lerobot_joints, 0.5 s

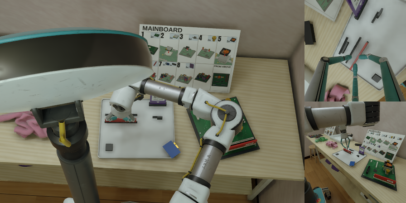R joints 104 23 -101 101 -96 71 70, 535 60 69, 24 13 -96, -95 -15 -26, 27, tips 0 -20 199, 17 10 199, -17 10 199. Torso joints 278. Base. Camera -144 -150 1472, 48 6 -88, 17 -99 3
{"j1.pos": 104.3, "j2.pos": 23.1, "j3.pos": -100.9, "j4.pos": 101.0, "j5.pos": -96.1, "j6.pos": 71.0, "j7.pos": 69.7, "grip.pos": 15, "thumb_x.pos": 0.0, "thumb_y.pos": -20.0, "thumb_z.pos": 199.2, "index_x.pos": 17.2, "index_y.pos": 9.8, "index_z.pos": 199.2, "middle_x.pos": -17.1, "middle_y.pos": 9.8, "middle_z.pos": 199.5, "t1.pos": 278.5, "forward.pos": 0.0, "left.pos": 0.0, "turn_left.pos": 0.0}

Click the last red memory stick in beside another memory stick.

{"j1.pos": 103.0, "j2.pos": 20.3, "j3.pos": -100.9, "j4.pos": 93.5, "j5.pos": -89.5, "j6.pos": 75.2, "j7.pos": 63.2, "grip.pos": 16, "thumb_x.pos": 0.0, "thumb_y.pos": -20.2, "thumb_z.pos": 199.2, "index_x.pos": 17.6, "index_y.pos": 9.9, "index_z.pos": 199.3, "middle_x.pos": -17.6, "middle_y.pos": 9.7, "middle_z.pos": 198.8, "t1.pos": 278.5, "forward.pos": 0.0, "left.pos": -0.1, "turn_left.pos": 0.0}
